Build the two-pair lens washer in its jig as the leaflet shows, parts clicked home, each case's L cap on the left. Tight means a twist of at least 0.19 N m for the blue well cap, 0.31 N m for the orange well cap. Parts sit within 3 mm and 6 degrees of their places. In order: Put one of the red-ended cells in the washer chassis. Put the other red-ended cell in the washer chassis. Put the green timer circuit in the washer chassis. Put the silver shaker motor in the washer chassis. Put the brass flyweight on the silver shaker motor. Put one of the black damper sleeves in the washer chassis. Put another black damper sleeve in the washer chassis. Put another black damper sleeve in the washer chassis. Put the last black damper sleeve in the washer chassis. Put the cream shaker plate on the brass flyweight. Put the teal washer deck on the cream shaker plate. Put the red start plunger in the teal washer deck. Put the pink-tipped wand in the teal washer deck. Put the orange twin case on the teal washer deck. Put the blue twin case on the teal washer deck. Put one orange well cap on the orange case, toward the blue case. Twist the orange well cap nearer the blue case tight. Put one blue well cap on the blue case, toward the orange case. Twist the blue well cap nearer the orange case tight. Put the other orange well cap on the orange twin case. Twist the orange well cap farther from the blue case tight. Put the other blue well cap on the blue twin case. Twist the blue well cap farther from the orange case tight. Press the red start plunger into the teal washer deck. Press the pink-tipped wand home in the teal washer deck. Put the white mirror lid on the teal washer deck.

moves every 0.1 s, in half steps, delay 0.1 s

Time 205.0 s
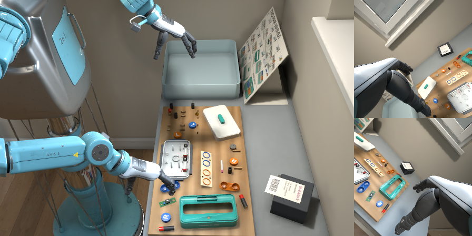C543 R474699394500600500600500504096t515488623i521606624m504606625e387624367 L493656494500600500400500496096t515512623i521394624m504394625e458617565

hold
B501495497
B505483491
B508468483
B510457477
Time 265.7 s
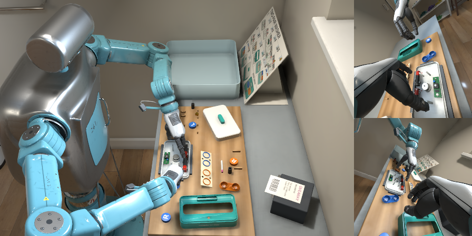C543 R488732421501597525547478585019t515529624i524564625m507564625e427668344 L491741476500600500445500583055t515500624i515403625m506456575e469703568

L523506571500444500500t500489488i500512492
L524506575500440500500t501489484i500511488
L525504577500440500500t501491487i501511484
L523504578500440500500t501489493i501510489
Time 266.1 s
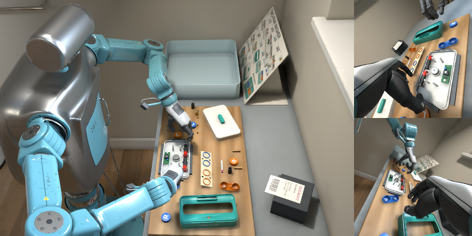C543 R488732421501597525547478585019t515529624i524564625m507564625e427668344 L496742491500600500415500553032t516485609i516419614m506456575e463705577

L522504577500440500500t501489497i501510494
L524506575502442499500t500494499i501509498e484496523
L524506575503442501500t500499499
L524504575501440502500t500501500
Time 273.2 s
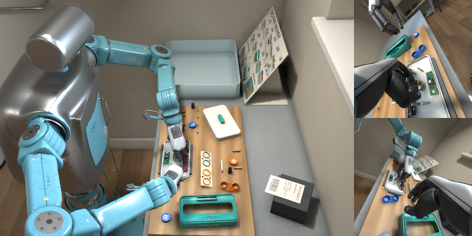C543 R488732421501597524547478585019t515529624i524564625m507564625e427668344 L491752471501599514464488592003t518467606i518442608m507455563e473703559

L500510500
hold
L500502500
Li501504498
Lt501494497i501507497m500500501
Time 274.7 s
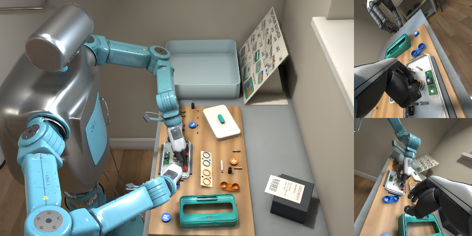C543 R488732421501597524547478585019t515529624i524564625m507564625e427668345 L491754471502599511463490592002t519466606i518442608m507455563e472704559

L497502499t502480488i505519487
L499500498t500493496i501507496
Lt500501500i500500499
Lt500502499i500498499
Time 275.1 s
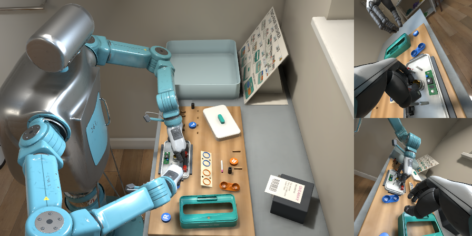C543 R488732421501597524547478585019t515529624i524564625m507564625e427668344 L491753471501599513463489592002t519466607i518442608m507455563e473704559

Lt500503500i500497500
L499502498503500501500t500503500i500496500
Lt500503500i499495501
L499500498i499495501
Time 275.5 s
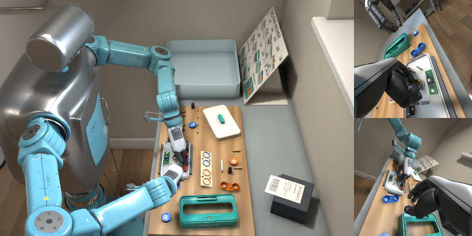C543 R488732421501597524547478585019t515529624i524564625m507564625e427668344 L491754471501599514463488592006t519469606i518441607m507455563e473704559

L499500498i499495501
hold
hold
hold
Re497514499
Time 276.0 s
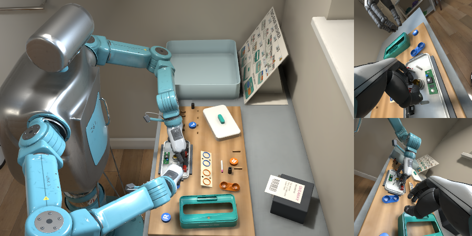C543 R488732421501597524547478585019t515529624i524564625m507564625e427668344 L491754471501599514463487592010t519471606i518436608m507455563e473704559

Re492522496
Re493524497
Re493522497
Re493520497
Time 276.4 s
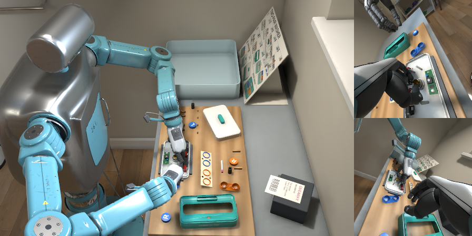C543 R488732421501597524547478585019t515529624i524564625m507564625e426673344 L491754471501599514463487592010t519471606i518436608m507455563e473704559

Re494522499 Li500500499
hold
hold
Li500500501
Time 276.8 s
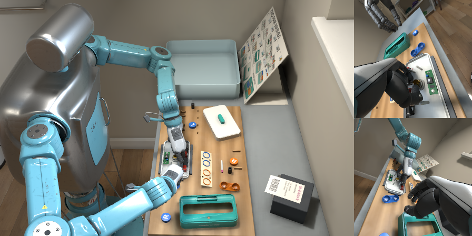C543 R488732421501597524547478585019t515529624i524564625m507564625e425675344 L491754471501599514463487592010t519471606i518436608m507455563e473704559

hold
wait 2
R522502514497500499500t500498500i500503500m500503500 L499476503
R549504530494502502500 L500452514497500499500
R577508547489504502500m500502500 L504448553488500501500i500499500m500500502e487470567
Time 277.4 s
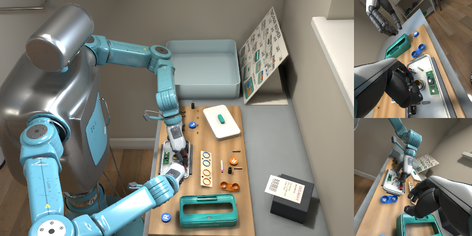C543 R493733424500597523548480586023t515528624i524566625m507566625e431675346 L491748472501599513463488592010t519471606i518436608m507455563e473702560

R592510559487504502500 L506458592481500501500t499500500m500501506
R599510566486504500500 L506464614477500501500
R602508566486504500500 L507468618475500502500m500500506
R603508564486506500500 L506470616475500502500m500500506
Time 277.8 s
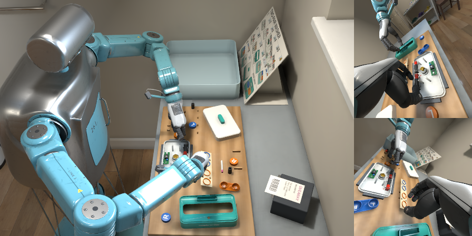C543 R514735437499599513550489586024t515528624i524567625m507566625e454675360 L492740493500600497463503593010t518471606i518436608m507456569e460696586

R603510564487506499500 L507470615476498504500
R596510561486504497500e572498601 L506472606478498503500
R583510553487504499500e558498598 L504476593479500502500
R564506539492504498500 L503482570484500501500
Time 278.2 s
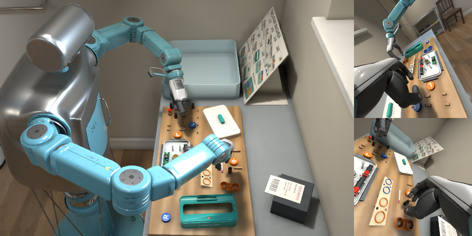C543 R534737450499600503553498585024t515527624i524567625m507566625e470675382 L493734515499598480462519591010t518471606i518436608m507456574e440688602

R544506526494502499500 L502488547489500502500
R524502511 L501494523m500500501
R509500503
hold
